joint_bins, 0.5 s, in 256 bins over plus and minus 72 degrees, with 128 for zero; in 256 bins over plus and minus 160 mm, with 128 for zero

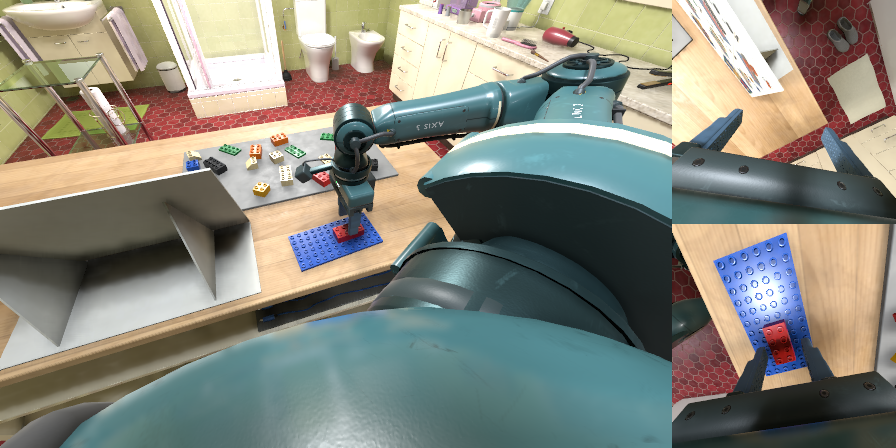R joints 91 88 -103 131 -98 80 -18, 307 -347 49, 0 1 -100, 88 -48 0, 48. L joints 113 16 -98 31 -78 108 -150, 610 239 318, 0 0 -100, -25 97 0, 110. Torso joints 398. Base. Head -48 49. Camera 81 -58 462, 44 -48 -76, -74 -67 0

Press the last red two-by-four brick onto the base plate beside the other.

129 119 134 107 135 132 148 110 128 128 128 128 128 128 128 255 128 128 128 128 128 128
